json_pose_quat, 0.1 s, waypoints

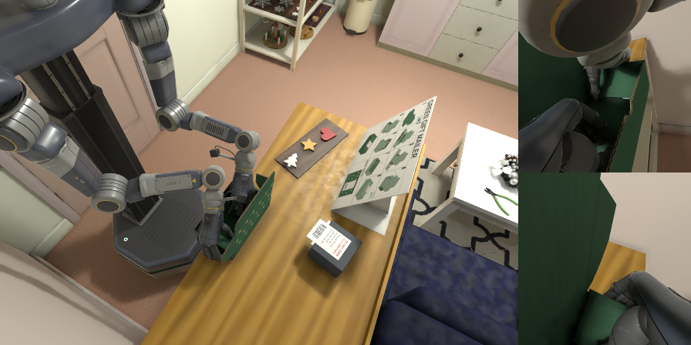R 518 -123 31, 43 -9 -90, 5 -99 12, 45, tips 14 3 124, 21 65 125, 4 63 125, -12 64 122, -28 67 109. L 454 21 17, -15 -26 -95, -61 79 -12, 10, tips 17 -37 123, 21 -63 125, 5 -61 123, -11 -62 119, -27 -67 110. Base. Camera 721 -342 933, -23 49 -84, 88 48 3
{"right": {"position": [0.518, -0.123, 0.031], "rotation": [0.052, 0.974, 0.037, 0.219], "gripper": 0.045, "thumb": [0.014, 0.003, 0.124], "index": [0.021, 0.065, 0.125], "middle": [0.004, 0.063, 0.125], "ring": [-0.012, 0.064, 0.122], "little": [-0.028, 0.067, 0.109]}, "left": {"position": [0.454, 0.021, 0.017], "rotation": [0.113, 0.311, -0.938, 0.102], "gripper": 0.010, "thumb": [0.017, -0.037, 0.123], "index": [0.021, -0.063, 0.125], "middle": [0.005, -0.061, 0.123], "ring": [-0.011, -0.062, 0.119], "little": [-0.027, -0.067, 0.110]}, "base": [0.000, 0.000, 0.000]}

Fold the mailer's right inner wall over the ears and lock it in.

{"right": {"position": [0.521, -0.125, 0.032], "rotation": [0.048, 0.973, 0.036, 0.223], "gripper": 0.026, "thumb": [0.015, 0.007, 0.125], "index": [0.021, 0.058, 0.125], "middle": [0.004, 0.056, 0.125], "ring": [-0.012, 0.056, 0.122], "little": [-0.027, 0.059, 0.109]}, "left": {"position": [0.451, 0.023, 0.003], "rotation": [0.121, 0.315, -0.937, 0.084], "gripper": 0.017, "thumb": [0.016, -0.031, 0.124], "middle": [0.004, -0.064, 0.125], "ring": [-0.012, -0.065, 0.122], "little": [-0.029, -0.067, 0.110]}, "base": [0.000, -0.001, 0.000]}
